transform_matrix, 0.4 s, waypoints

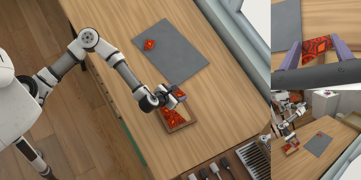R 772 -364 74, 80 -4 -60, -5 -100 0, 62. Camera 110 -835 1716, 29 33 -90, 74 -67 -1
matrix: 0.599 -0.054 0.799 0.772 -0.035 -0.999 -0.042 -0.364 0.800 -0.003 -0.600 0.074; gripper: 0.062

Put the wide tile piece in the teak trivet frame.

matrix: 0.570 -0.298 0.765 0.725 -0.176 -0.954 -0.241 -0.427 0.802 0.003 -0.597 0.058; gripper: 0.055
